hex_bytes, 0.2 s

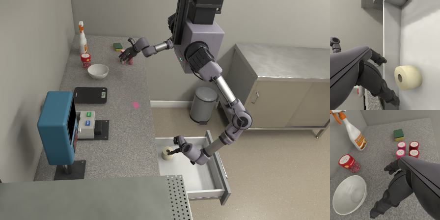R -199 988 1618, -64 68 -35, -14 34 93, 96, tips 15 -12 123, 26 105 124, 5 106 125, -16 106 122, -40 102 103. L 199 1177 981, -64 71 29, -41 0 -91, 94, tips 15 9 124, 25 -99 127, 5 -102 125, -11 -40 66, -27 -37 59. Base. Camera 1281, 8 67 74, 99 -13 0

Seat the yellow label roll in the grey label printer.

80080080080080080000080080080080080080080080080080080080080080080086C8088D3800800800047800800800800800800800800800800800800800800800800800800
